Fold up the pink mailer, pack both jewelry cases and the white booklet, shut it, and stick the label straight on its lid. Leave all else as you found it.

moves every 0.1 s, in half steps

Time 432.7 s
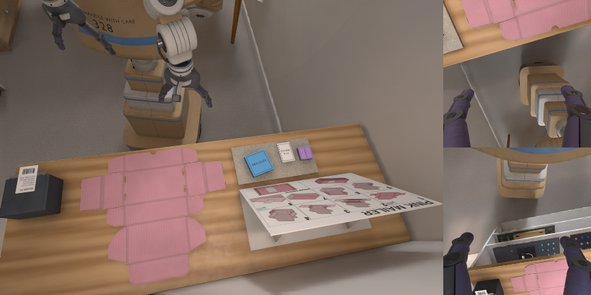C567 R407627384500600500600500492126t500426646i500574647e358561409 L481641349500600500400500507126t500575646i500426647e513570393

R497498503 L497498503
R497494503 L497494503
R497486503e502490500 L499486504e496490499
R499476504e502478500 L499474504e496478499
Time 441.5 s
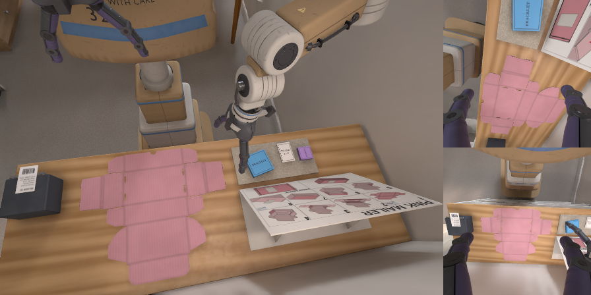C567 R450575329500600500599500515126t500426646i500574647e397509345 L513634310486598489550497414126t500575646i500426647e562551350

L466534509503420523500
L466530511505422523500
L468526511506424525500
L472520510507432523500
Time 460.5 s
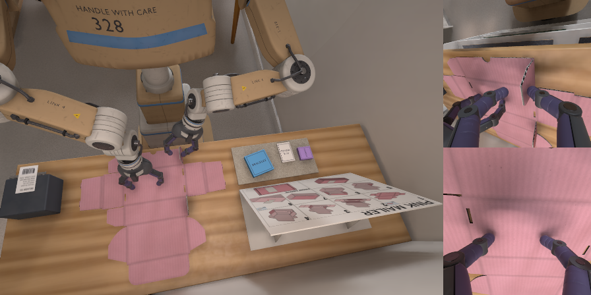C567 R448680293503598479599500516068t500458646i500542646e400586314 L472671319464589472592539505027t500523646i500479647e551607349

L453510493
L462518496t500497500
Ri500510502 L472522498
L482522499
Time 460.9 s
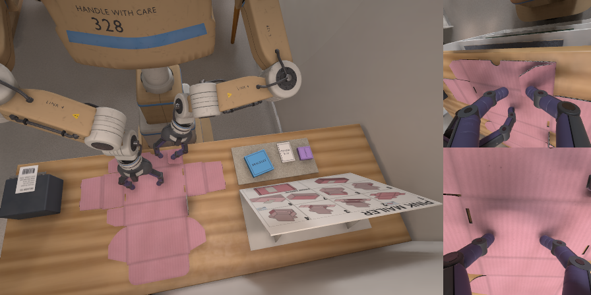C567 R448680293504598479599499516068t500458646i500542646e400586314 L465676318464589472592539505024t500520646i500479647e544610347

L490514500
hold
Lt500501500
Rt500500501 L502496500
L514482502
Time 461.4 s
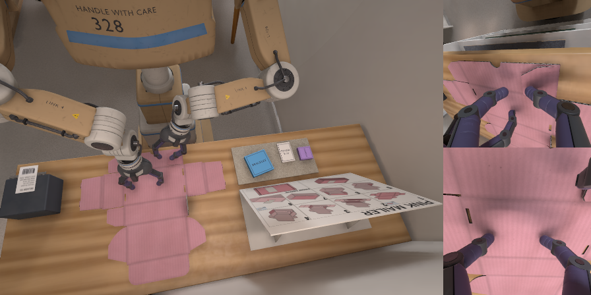C567 R448680293504598479599499516068t500457646i500542647e399586314 L464677317464589472592539505024t500520646i500479647e543611347

L530466505t500502500
L545464507
Rt500499501 L555474510
L553484510
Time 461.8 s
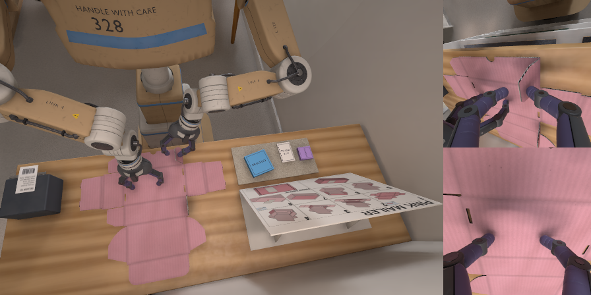C567 R448680293504598479599499516068t500458646i500542647e400586314 L473671319464589471592539505026t500522646i500479647e551607349

L543492507
L524498504
L508498501
hold
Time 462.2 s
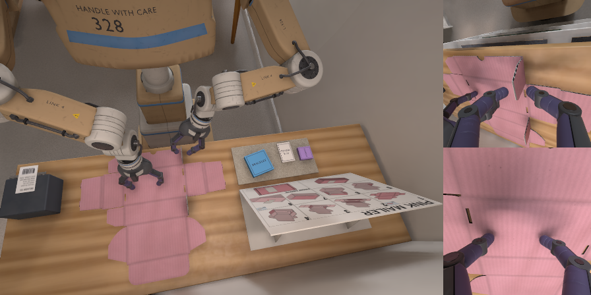C567 R448680293504598479599499516068t500457646i500542647e400586314 L479670320464589471592539505026t500522646i500479647e556606352

hold
hold
Ri500511501
L516492500
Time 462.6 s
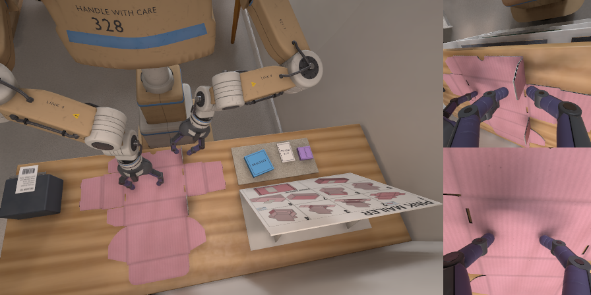C567 R448680293504598479599499516068t500457646i500542647e400586314 L479670320464589472592539505026t500522646i500479647e556606351

L549478499
L578478490
L593492474
L592510457
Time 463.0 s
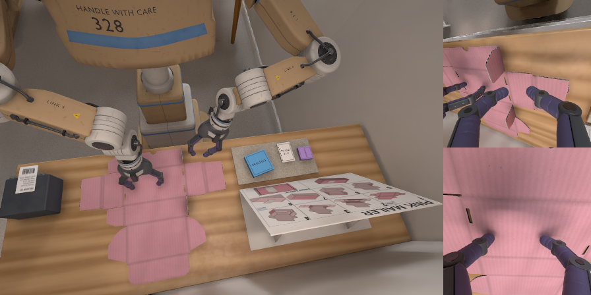C567 R448680293504598479599500516068t500458646i500542646e400586314 L496667316464589471592539505026t500522646i500479647e567602358

L587522445e537486534
L573530446
L558536454
L535538471502500498500
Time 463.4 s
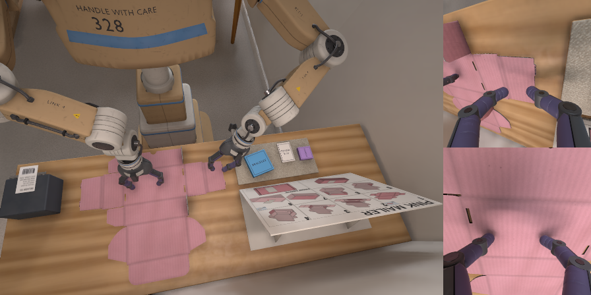C567 R448680293504598479599500516068t500457646i500542646e400586314 L510674306463589472592540505026t500522646i500479647e572601364

L512530486507498495500
L499522494507498495500
L492514497
L490508500
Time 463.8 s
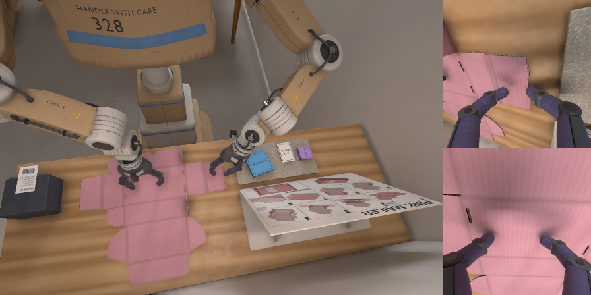C567 R448680293504598479599500516068t500458646i500542646e400586314 L511679304465590475593537507025t500521645i500479647e569603361

L486502500
L484500500500500498500
L484498500t500501501
L484496500
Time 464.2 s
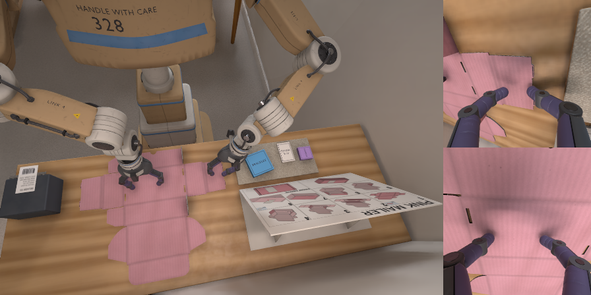C567 R448680293504598479599500516068t500457646i500542646e400586314 L509679304467591475593536507027t500523646i500479647e568603360

L488494500
L490490500500500502500
L490484500t500496500
L488474500t500495499
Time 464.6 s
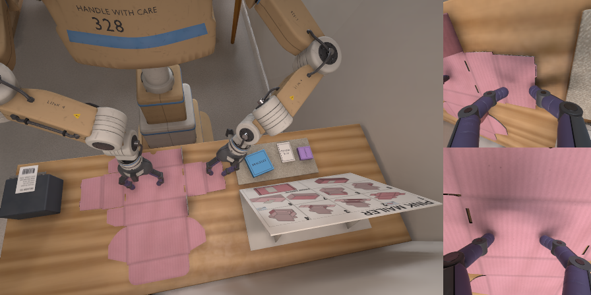C567 R448680293504598479599500516068t500457646i500542646e400586314 L508677304467591475593536508030t500526647i500479647e567602359

L486468498t500493499
L480464497t500492498
L474462498t500491498
Ri500512502 L468462497t500489497
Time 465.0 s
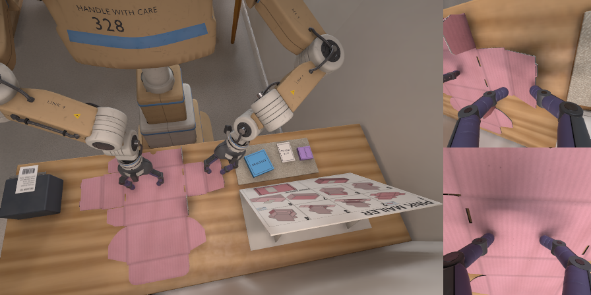C567 R448680293504598479599500516068t500457646i500542646e400586314 L506670304467591475593536508031t500527648i500479647e567600357

L462468496t500488497
L464478497t500487497
L474490498t500487497
Ri500512501 Lt500489497
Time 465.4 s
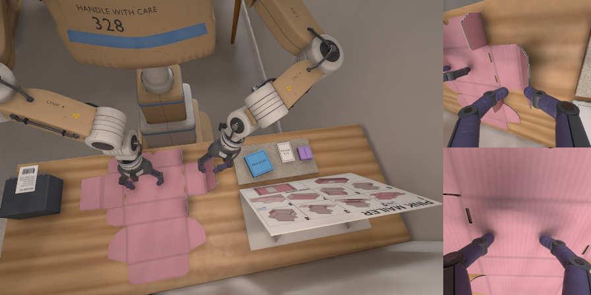C567 R448680293504598479599499516068t500457646i500542647e399586314 L502665303467591475593535507020t500516644i500479647e565597354

Ri500512501
Lt500500501
Lt500503502
L503504505499500504500t500506503
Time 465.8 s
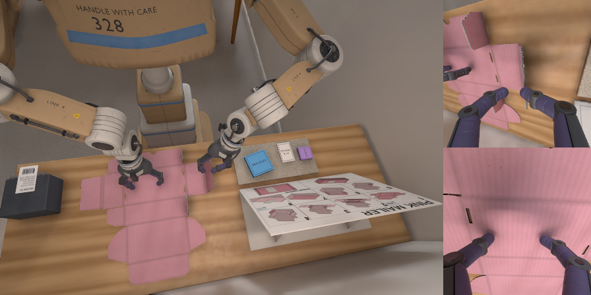C567 R448680293504598479599500516068t500458646i500542647e400586314 L502665303467591475593536507017t500513643i500479647e565598354

L525504508499502508500t500507503
L545510511498504514500t500508503
Rt500499500 L553520510497504518500t500505501
L551528510497504518500
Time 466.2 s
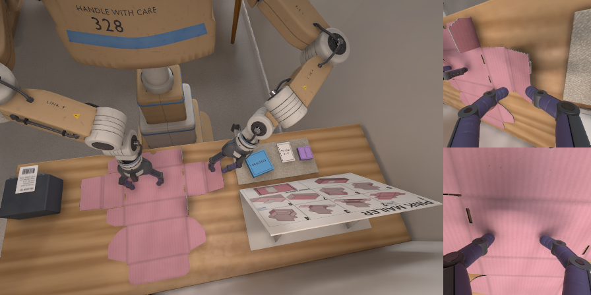C567 R448680293504598479599499516068t500457646i500542646e400586314 L511669304457587474589545505025t500521646i500479647e572599363

L535530507498502516500
L519524505498502514500
L506512501
Rt500500501 L500502500
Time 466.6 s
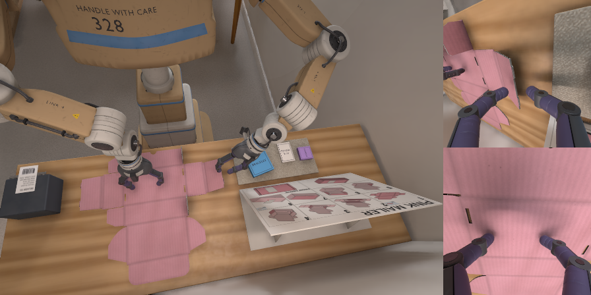C567 R448680293504598479599499516068t500457646i500542646e399586314 L515673305450583474585552503026t500522646i500479647e575602369

hold
Ri500512501
Rt500509500i500494501 L494478501501498496500t500509500i500491500
Rt500512500i500489500 L484430500502496484500t500521500i500479500
Ri500488500 L451398492504494474500e470444431
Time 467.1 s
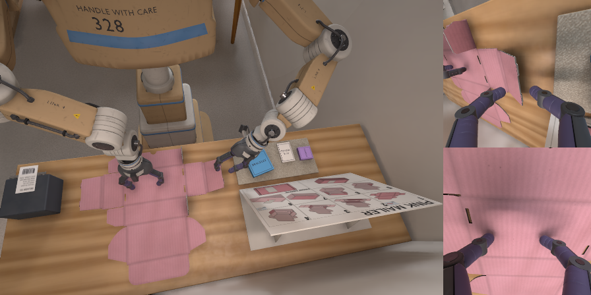C567 R449680293504598479599500516068t500457646i500541646e400586314 L514668305454585474587548504043t500531647i500471647e575599367

L384406480505494466500e410426373
R493514503i500488501 L335436471508494463500e344406343
R493498503t500512500i500492501 L325466469506492460500e293408357
R489472508t500512500i500499501 L342494476504492460500
